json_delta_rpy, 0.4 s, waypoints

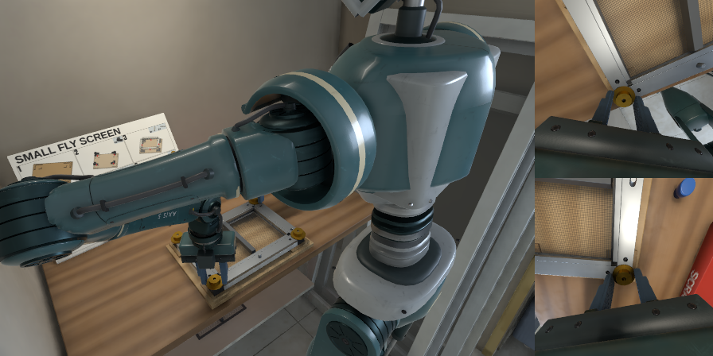R 426 -20 879, 0 0 -100, 98 19 0, 35. L 264 256 879, 1 0 -100, -71 -70 0, 35. Base. Camera -208 524 1479, 61 -58 -54, -71 -71 -4

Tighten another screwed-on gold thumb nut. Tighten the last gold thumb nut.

{"right": {"position": {"x": -0.1, "y": 0.0, "z": 2.3}, "rotation": {"roll": -0.1, "pitch": 0.0, "yaw": 37.8}}, "left": {"position": {"x": 0.0, "y": 0.0, "z": 3.5}, "rotation": {"roll": 0.1, "pitch": 0.0, "yaw": 37.9}}}
